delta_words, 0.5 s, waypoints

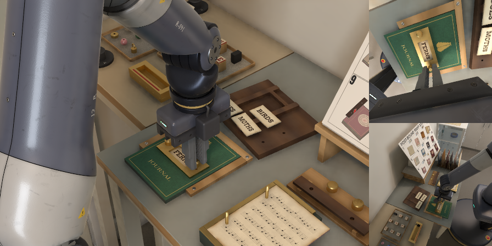R -10 649 660, 0 100 0, 80 0 60, 11. Camera 686, -3 65 76, 100 4 0

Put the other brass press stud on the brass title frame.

R down 8 close 11
